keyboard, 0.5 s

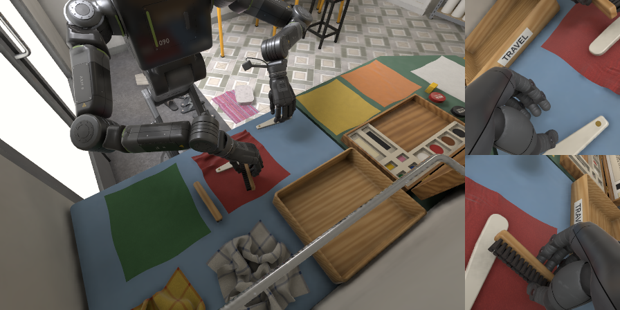R 27 608 372, 5 99 -13, 95 0 31, 21, tips 16 29 124, 21 66 125, 4 65 125, -13 63 121, -27 62 109. L 144 592 589, 0 100 0, -29 0 96, 26, tips 15 -26 124, 21 -67 125, 4 -68 125, -13 -68 121, -27 -70 110. Base. Camera 663, -2 82 57, 100 2 0

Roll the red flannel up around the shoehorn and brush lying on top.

R> a6 r1 w14 e20 x15 thumb -1 -1 0 middle 1 -1 -1 L> x1
